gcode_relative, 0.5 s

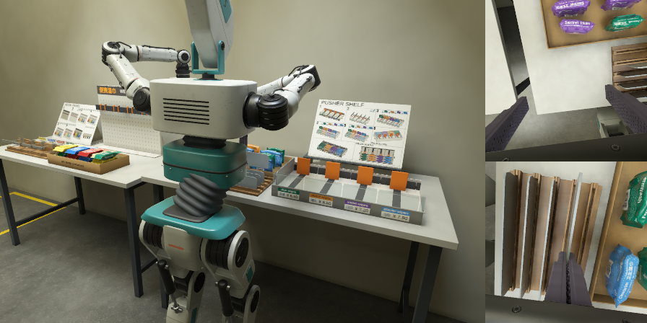R 395 18 119, 0 1 -100, 100 -1 0, 2. L 396 333 291, 0 0 -100, 0 -100 0, 128. Base. Camera -873 -568 531, 87 40 -30, 43 -90 2

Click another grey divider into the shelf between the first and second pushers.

T1 G91 G1 X6.6 Y-90.5 Z44.4 A-0.1 B-0.3 C26.0 S0.0
